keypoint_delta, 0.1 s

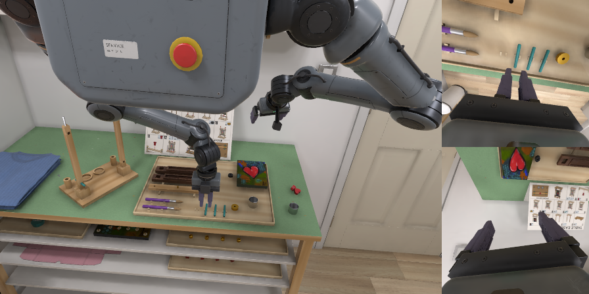R 191 459 969, -5 76 65, -98 9 -18, 94. L -19 723 793, 0 100 0, 100 0 -6, 19. Base. Camera 1593, 3 52 85, 100 -5 0

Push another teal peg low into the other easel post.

R500500500 L499517501 B500500500
